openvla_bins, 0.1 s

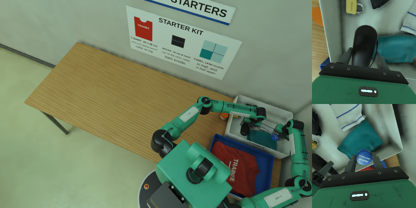R 850 231 1400, -3 47 88, 73 62 -30, 48. L 678 165 1483, -3 48 87, 92 36 -17, 70. Base. Camera 2303, 3 -48 -88

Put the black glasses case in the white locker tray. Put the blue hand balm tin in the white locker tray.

128 128 128 128 128 128 105 129 133 137 128 128 128 156 128 128 128
